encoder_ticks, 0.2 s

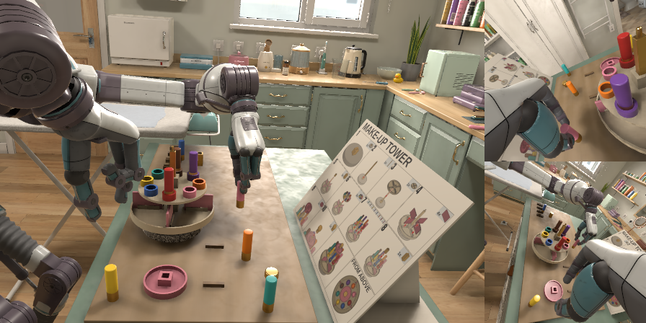R joints 133 72 -74 109 122 -81 -35, 620 -307 1062, 0 0 -100, 22 97 0, 20, tips 21 30 154, 23 86 155, 9 55 93. L joints 113 43 -64 107 82 -69 6, 749 51 944, 2 -4 -100, -56 82 -4, 6, tips 21 -38 153, 24 -72 154, 9 -55 79. Torso joints 281. Camera 907 -739 1343, -19 90 -39, 97 23 7
3565,2870,1209,3290,3439,1128,1644,20,21,30,154,23,86,155,9,55,93,3339,2542,1315,3268,2987,1259,2112,6,21,-38,153,24,-72,154,9,-55,79,281

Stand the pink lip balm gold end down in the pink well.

3564,2871,1209,3290,3440,1128,1643,20,21,30,153,23,86,155,9,55,93,3350,2534,1316,3271,2987,1244,2125,0,22,-47,150,25,-63,152,9,-55,79,281
